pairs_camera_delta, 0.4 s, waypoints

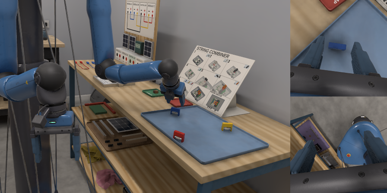R -241 165 767, 1 97 25, -99 4 -10, 94. L 135 20 1218, 22 56 80, 90 21 -39, 53. Base. Camera 472, 8 -94 -32

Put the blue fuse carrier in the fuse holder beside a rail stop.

R: position x=+0 y=+0 z=+0 | L: position x=+4 y=+20 z=+19 | base forward=+0 left=+0 turn_left=+0.0
